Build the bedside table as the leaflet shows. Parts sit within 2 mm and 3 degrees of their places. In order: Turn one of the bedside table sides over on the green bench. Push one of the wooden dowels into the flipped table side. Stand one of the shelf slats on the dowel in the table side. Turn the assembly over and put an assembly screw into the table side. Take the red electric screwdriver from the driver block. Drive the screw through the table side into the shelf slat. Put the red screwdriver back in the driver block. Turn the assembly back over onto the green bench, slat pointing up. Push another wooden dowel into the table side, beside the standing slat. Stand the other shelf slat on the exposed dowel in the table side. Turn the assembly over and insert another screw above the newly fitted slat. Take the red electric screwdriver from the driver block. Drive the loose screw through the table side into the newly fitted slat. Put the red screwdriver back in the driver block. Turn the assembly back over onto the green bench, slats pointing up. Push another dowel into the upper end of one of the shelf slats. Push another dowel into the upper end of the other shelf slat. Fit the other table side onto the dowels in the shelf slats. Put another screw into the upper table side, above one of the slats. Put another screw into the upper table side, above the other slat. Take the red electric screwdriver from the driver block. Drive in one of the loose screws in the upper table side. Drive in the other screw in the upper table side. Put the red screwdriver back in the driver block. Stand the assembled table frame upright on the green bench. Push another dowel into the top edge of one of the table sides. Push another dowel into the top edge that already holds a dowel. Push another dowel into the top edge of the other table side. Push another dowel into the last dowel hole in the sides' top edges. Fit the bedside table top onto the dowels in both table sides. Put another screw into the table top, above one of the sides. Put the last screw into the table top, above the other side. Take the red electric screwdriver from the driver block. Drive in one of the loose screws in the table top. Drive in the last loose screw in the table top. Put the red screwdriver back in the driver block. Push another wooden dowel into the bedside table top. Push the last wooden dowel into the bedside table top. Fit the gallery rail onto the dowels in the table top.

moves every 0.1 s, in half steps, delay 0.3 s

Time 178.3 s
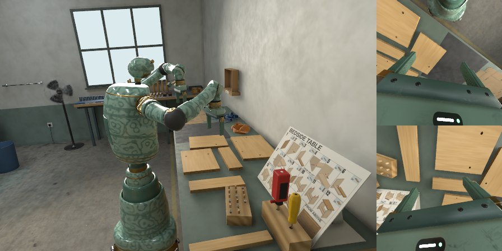C519 R529600508501600500459500591110e482565456 L484583601501600500459500591110e453528666

hold
L498500499
L497500497497498501500
R498498499 L495500490494496505500
L490500484492494506500e500500500
L486500479487492508500e500500500
L484500472484490512500e499500502
L482498465481486515500e500500500
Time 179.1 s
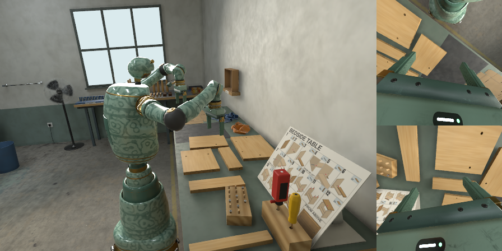C519 R529600508501600500459500591110e482565456 L483583600498600496456502590110e453528666

L478494457478482518500e502504501
L478490451474480523500e503508503
L475484446469476526500e503508503
L477478440468472530500e503508505
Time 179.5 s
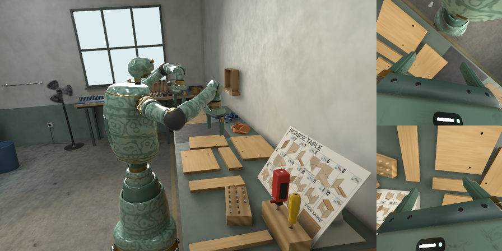C519 R529600508501600500459500591110e482565456 L479583592489598482446510584110e453529666

L480470437466466534500e505512506
L485460433465462537500e505512506
L492450432463458543500e505512504
L501440431462454549500e505512504
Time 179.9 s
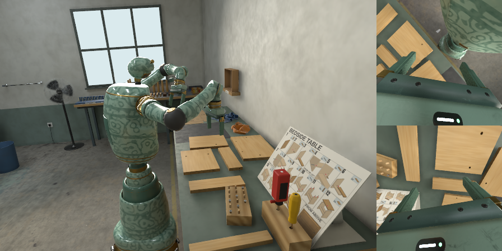C519 R529600508501600500459500591110e482565456 L475578579475586456428514568110e454530667

L513432433462450553500e505514506
L527426439463446560500e505514506
L544422447463442566500e504514508
L563422459463440570500e504514508
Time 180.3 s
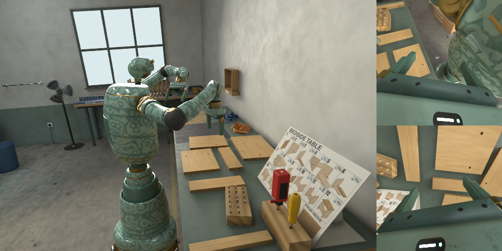C519 R529600508501600500459500591110e482565456 L475566564470560426407499537110e455532667

L579426470464440575500e505514506
L593434483464438581500e506520508
L604448497467438586500e504516508
L601460506471440592500e501506504
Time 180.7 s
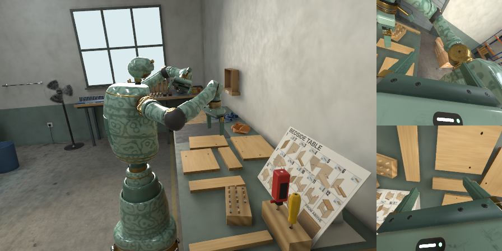C519 R529600508501600500459500591110e482565456 L488550555486524404411454502110e456535668

L584472512475440595500e492490506
L567484519477438600500
L562502530479436600500
L565516541481434595500
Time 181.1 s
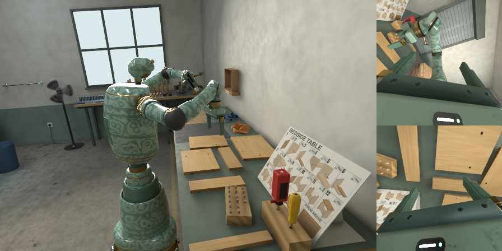C519 R529600508501600500459500591110e482565456 L509541556522505403463408487110e456535669

L564526551481432586500e489478495
R500500500 L551534558481430580500e490478493
L535542563483432574500e490478491
L518546569485432569500e489480495
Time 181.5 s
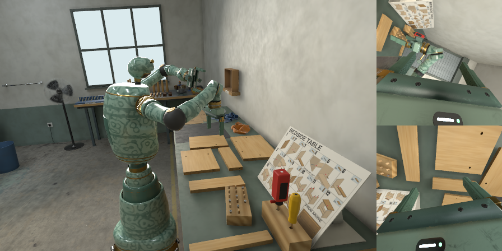C519 R529600508501600500459500591110e482565456 L522543564559519421536407504110e453529669

L503548572486432565500e490480493
L489546570490434560500e488476490
L475544568492436552500e489478488
L465540565496440545500e488480490
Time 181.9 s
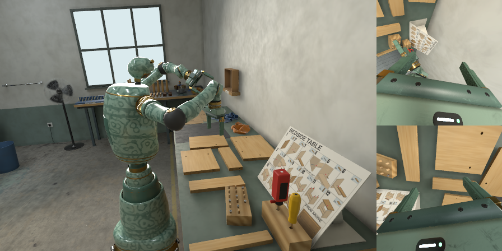C519 R529600508501600500459500591110e482565456 L527553579574547452566438542110e451525667

L459534563500444542500e490482491
L456526560501446536500e490482491
L454520555503452530500e492484491
L453514548507458525500e492486491
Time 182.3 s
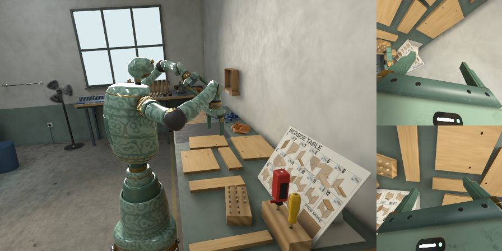C519 R529600508501600500459500591110e482565456 L521562593568571481558464573110e448521666

L457508543508462521500e495488490
L463506537507466517500e497490491
L469500532507472513500e496490492
L475496526505478510500e498494493
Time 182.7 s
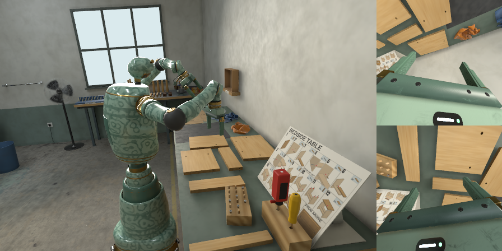C519 R529600508501600500459500591110e482565456 L511566603556583504537471588110e447519665

L483494520506482508500e499494491
L489496515505486504500e500496494
L491496510504490501500e499498497
L494496506
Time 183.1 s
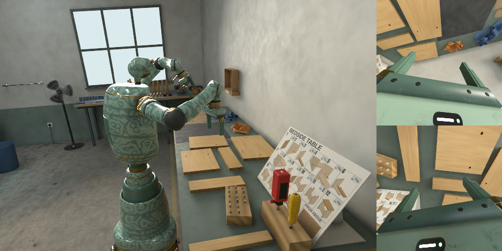C519 R529600508501600500459500591110e482565456 L506565609548586516523470592110e446517664

hold
hold
hold
R508506502501484498500
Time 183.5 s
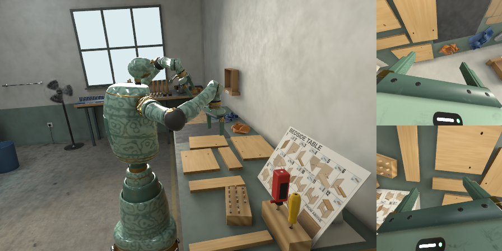C519 R529600508501600500459500591110e482565456 L505565611546586520519468593110e446517663

R520516504501466496485
R529524507502452494500
R534528511502444492500
R538530512503438490500
R540532513501436490500
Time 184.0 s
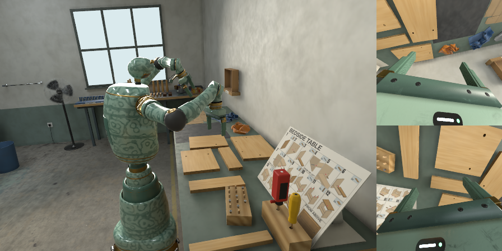C519 R532603508502600501444500583095e484567457 L505565611546586520519468593110e446517663

R541532515501438490500
R543532518500438492500
R544532520499438491500
R544532520499438491500
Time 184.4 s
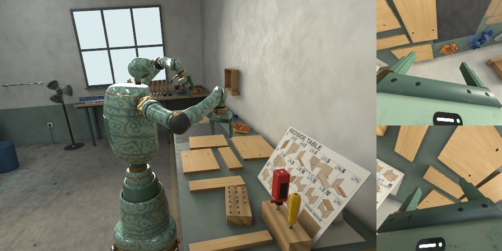C519 R541610511507600505413504549095e487573459 L505565611546586520519468593110e446517663

R543532522499438491500
R542532521497436491500
R542530521496436492500
R542530521496438492500
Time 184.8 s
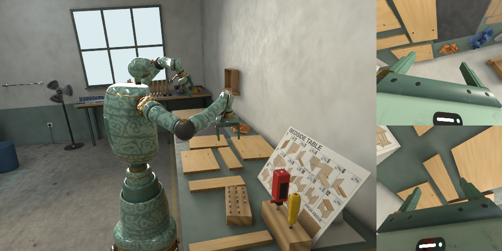C519 R551617515510599508401510504095e493584466 L505565611546586520519468593110e446517663

R541530523496438492500
R539530523494438494500
R539528523493436496500
R537526524493436496500e525536560
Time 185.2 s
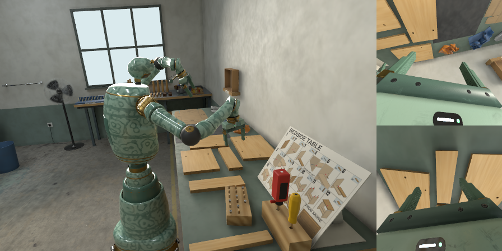C519 R559623519510599510408514463095e498591472 L505565611546586520519468593110e446517663

R535524523493438496500
R533524523492438498500
R531522522492438500500
R529522522492438500500
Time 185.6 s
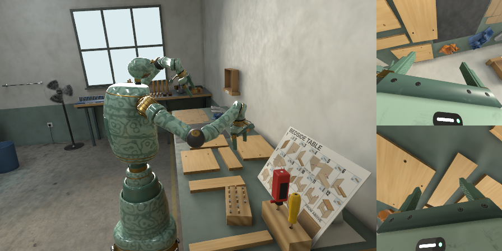C519 R567630524508599510436513425095e503599484 L505565611546586520519468593110e446517663

R527520521493436502500
R525518520493436502500
R523516522491438503500
R521516521491440503500
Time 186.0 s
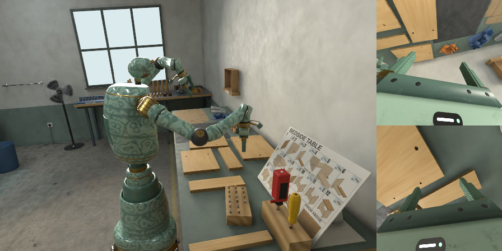C519 R574636529504600508477508403095e508602497 L505565611546586520519468593110e446517663

R518512516492448504500
R513508512495460503500
R506502506496478501500 L498500499
hold
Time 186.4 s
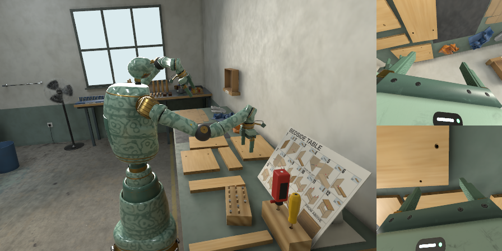C519 R580641534497600501528502404095e514600511 L505565611546586520519468593110e446517663

hold
hold
hold
hold
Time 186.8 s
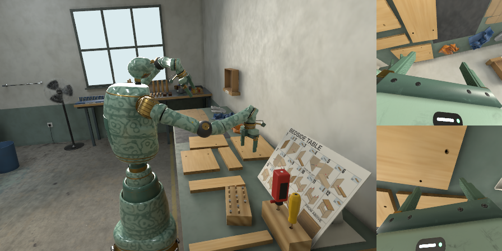C519 R581641535497600498541500409095e515599514 L505565611546586520519468593110e446517663

hold
R498498499
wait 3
B499506495
B498516488
B497527479
B496537471
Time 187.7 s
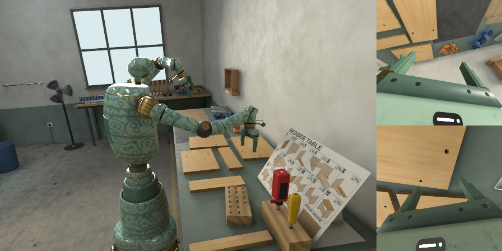C519 R581641535497600498541500409095e515599513 L505565611546586520520468593110e446517663

B496545465
B495551460
B495556456
B495558455
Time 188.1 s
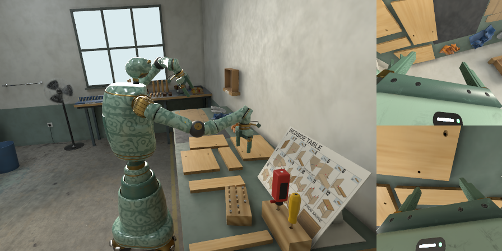C519 R571641533496600499534500406095e506599516 L501565615548586517526468591110e446517670

B495557456
B495554458
B496549461
B496542467
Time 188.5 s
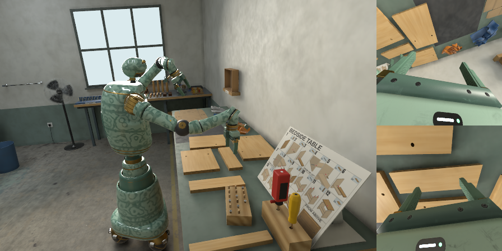C519 R551641534496600499520500402095e482599527 L493565624550586509539468586110e447517688

B496533474
B497523482
B499512491
hold
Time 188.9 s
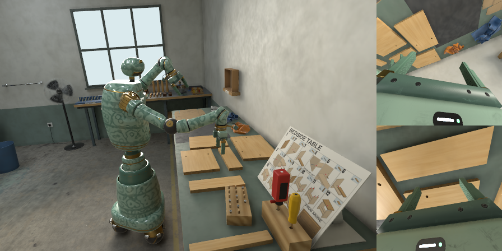C519 R538641535496600499511500401095e470599533 L489565630550586504547468582110e449517697

hold
hold
hold
hold
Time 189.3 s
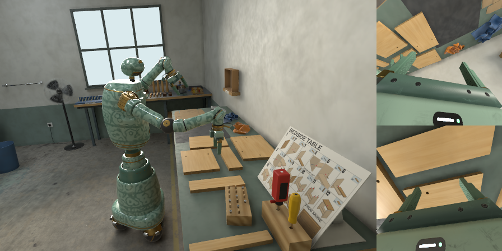C519 R535641535496600499508500400095e465599537 L488565632550586503549468581110e450517701

hold
hold
hold
hold
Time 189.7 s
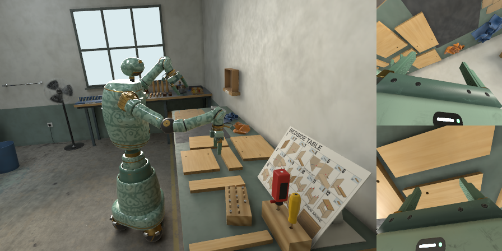C519 R535641535496600499508500400095e466599537 L488565632550586503549468581110e450517701

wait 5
R502520501
R504540501
R504550501501500498500
R502550501
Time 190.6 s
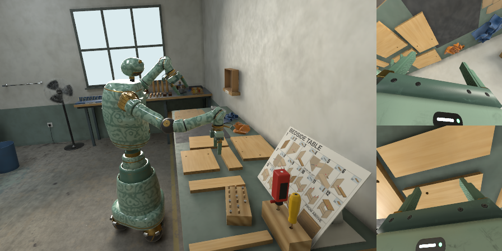C519 R535642535496600500508500400095e466599537 L488565632550586503549468581110e450517701

R496542501
R489528501
R480514498
R468504496
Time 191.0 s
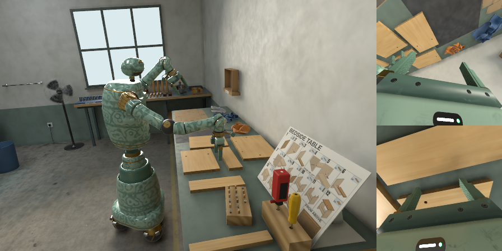C519 R536653535497600500508500400095e465602539 L488565632550586503549468581110e450517701

R455500496
R445500495
R441500494
R439500494
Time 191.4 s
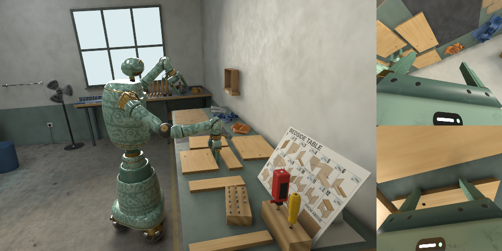C519 R529655535498600500508500400095e459607533 L489565632550586503549468581110e450517701

R439498494
R441500494501500503500
R449500495
R459498496
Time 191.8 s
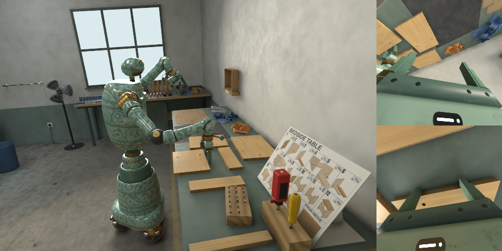C519 R517655534498600499508500400095e447612524 L488565632550586503549468581110e450517701

R477498499
hold
hold
hold
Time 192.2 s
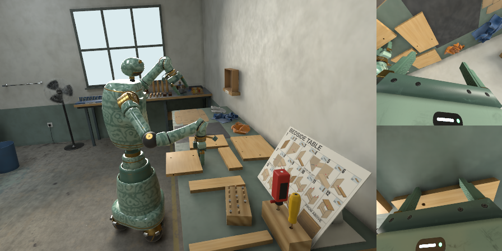C519 R509655533498600500508500400095e440612518 L488565632550586503549468581110e450517701

R506466500
R513436500
R510452501
R504482501
R500498500
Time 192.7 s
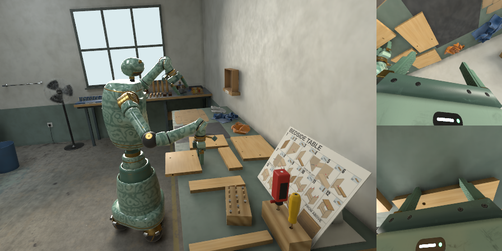C519 R510651533497600500508500400095e443608517 L488565632550586503549468581110e450517701

hold
hold
R500490500e499490497 L497492501e492486500
R500478500e498468493 L497478501e484470497
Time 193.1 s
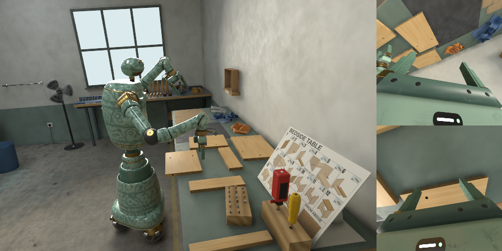C519 R511647533497600500508500400095e444607517 L488565632550586503549468581110e450517701

R498466499e497450491 L496464499e480456496
R496456501501500498500e496442492 L494458498e478450495
R497448501e496438492 L496450499e478448495
R500450500e499440497 L499450502501500498500e482450497
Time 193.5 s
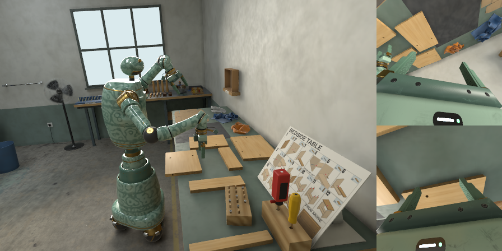C519 R511642533497600500508500400095e444600516 L488560632550586503549468581110e447511701

R500452500e499444502 L499452502e484452497
R499456502e499450504 L500456500e488456498
R499458502e499452504 L500458500e490458497
R500456500e499450502 L500458500e488456498
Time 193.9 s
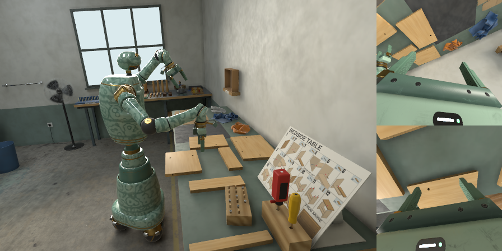C519 R511631533498600500508500400095e443587515 L488550632551586504549468581110e443500700

R498458499e499452504 L498460499e490458499
R498458499e499452504 L497458501e492458500
R499456502e499452504 L499456502e490456497
R500456500500500500500e499452504 L502456501e490458497
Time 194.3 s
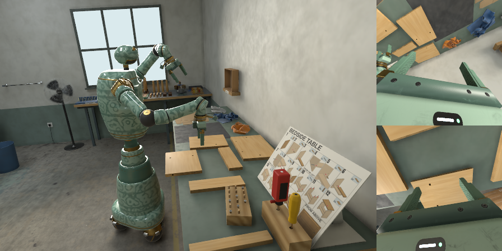C519 R511622533498600500508500400095e443577516 L488541632551586503549468581110e441491699

R500460500e499454504 L500460500e494460498
R498460499e499454504 L500460500e494460498
R498462499e499454504 L500462500499500502500e494460498
R500468500e499458504 L500468500e496462499
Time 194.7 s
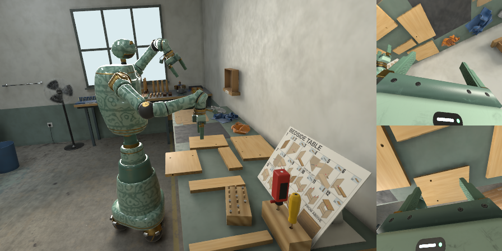C519 R511614533498600500508501400095e442569516 L488532632551586504549468581110e439483699

R500480500e501470504 L500480500e498472499
Re501488503
R499500502 L500500500
hold
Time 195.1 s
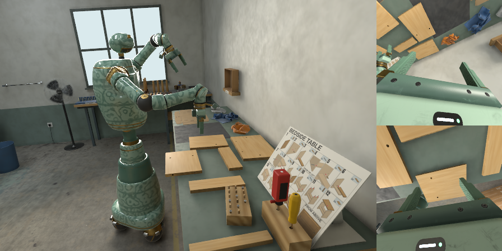C519 R511607533498600500508500400095e442559517 L488525632550586503549468581110e438475698

hold
hold
R484514512492490493500
R471534525479480485460
